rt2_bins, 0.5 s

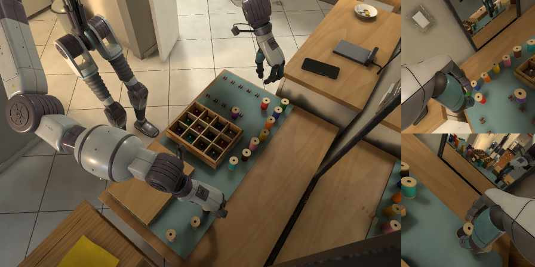R 896 -296 69, -1 0 -100, 97 26 -1, 42, tips 22 26 153, 30 89 155, 6 89 154. L 796 215 184, -1 0 -100, -99 17 1, 13, tips 21 -42 153, 30 -74 154, 6 -75 154. Camera 1025 -485 899, -32 41 -85, 79 61 -1

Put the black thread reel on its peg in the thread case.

0 129 127 128 128 128 128 191 129 135 128 128 125 129 128 125 129 128 128 128 128 128 128 229 128 128 128 128 128 128 128 128 128
